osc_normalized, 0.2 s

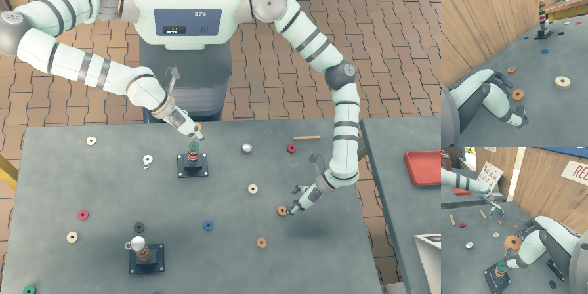R 433 8 265, -24 41 -88, 87 50 0, 17, tips 13 19 91, 14 58 92, 5 38 53. L 583 300 47, -23 -41 -88, -87 50 0, 29, tips 12 -11 91, 13 -68 91, 5 -37 62. Base. Camera 899 -54 1142, -42 13 -90, 9 99 10

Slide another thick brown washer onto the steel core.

[0.002, 0.002, -0.026, 0.000, 0.000, 0.000, 0.97, 0.000, 0.000, 0.000, 0.000, 0.000, 0.000, 0.000, 0.000, 0.000, -0.004, -0.001, 0.000, 0.000, 0.000, 0.000, 0.29, 0.000, 0.000, 0.000, 0.000, 0.000, 0.000, 0.000, 0.000, 0.000, 0.000, 0.000, 0.000]
